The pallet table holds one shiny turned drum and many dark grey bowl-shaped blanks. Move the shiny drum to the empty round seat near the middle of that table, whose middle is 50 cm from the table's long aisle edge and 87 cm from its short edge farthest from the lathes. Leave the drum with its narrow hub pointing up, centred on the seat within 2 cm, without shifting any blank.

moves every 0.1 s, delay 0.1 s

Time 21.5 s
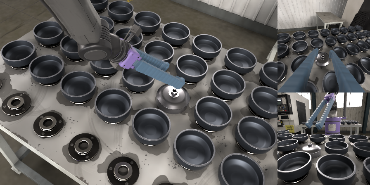C551 R545676415562568539553500415070e453513322

hold
hold
R500498499
hold
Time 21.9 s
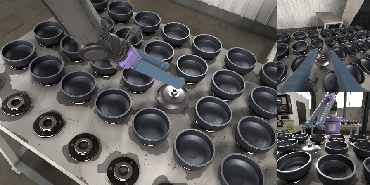C551 R545676415562568539553500415070e453513322

hold
hold
hold
hold
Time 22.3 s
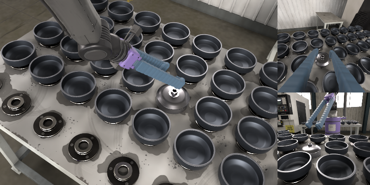C551 R545676415562568539553500415070e453513322

hold
hold
hold
hold
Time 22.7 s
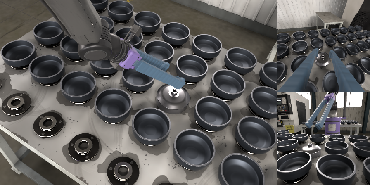C551 R545676415562568539553500415070e453513322

hold
